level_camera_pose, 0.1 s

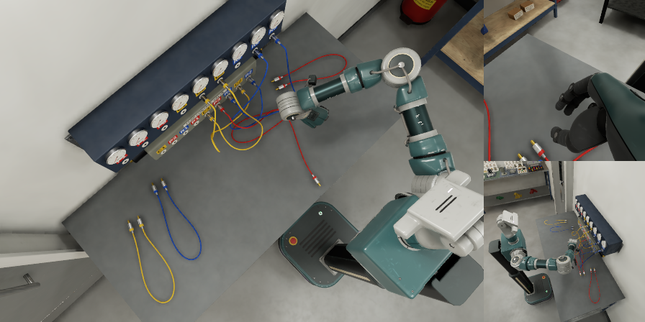R 266 1150 466, 12 83 55, 86 19 -48, 25, tips 15 27 125, 24 66 126, 6 67 125, -10 40 66, -21 40 59. Base. Camera 1322, 0 97 22, 100 0 0
R567787367512583555586519452025t500500500i500500500m500500500r500500500l500500500 B500500500

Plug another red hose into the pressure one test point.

R568794369517593534576509436025
